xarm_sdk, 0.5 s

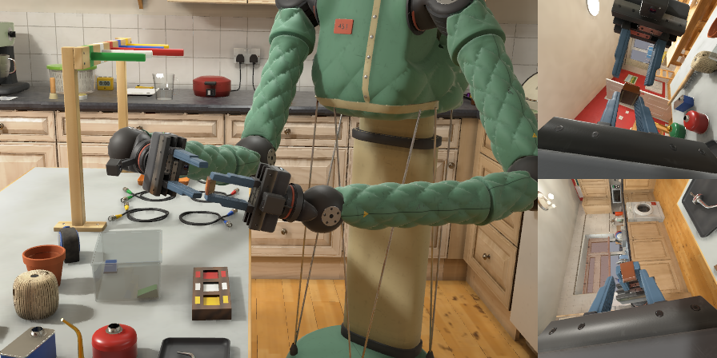R 937 148 249, 13 99 -8, 18 -11 -98, 44. L 941 195 243, 81 -52 26, 21 -17 -96, 26. Camera 1693 887 529, -77 -59 -26, -61 79 2
right.set_servo_cartesian([937.3, 148.2, 249.1, -94.9, -10.9, -6.6])
right.set_gripper_position(340)
left.set_servo_cartesian([940.7, 195.1, 242.8, -74.6, -1.5, -123.3])
left.set_gripper_position(204)

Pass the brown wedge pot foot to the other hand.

right.set_servo_cartesian([939.2, 165.5, 247.1, -93.1, -9.8, -6.4])
left.set_servo_cartesian([940.3, 195.6, 242.8, -74.6, -1.5, -123.3])
left.set_gripper_position(0)
